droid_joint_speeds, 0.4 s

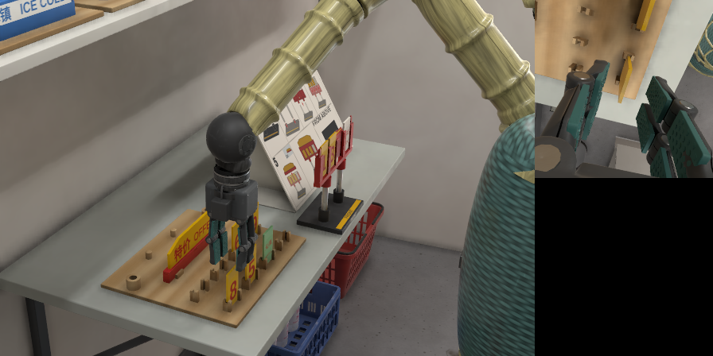R joints 141 -5 53 102 -35 -54 156, 571 229 124, 0 0 -100, -100 -6 0, 40. Torso joints 500. Base. Camera -29 1239 866, 42 -79 -45, -88 -47 2

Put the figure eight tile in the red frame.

[-0.02, -0.03, -0.03, 0.01, -0.01, 0.05, 0.00, 0.64, 0.000, 0.000, 0.000, 0.000]
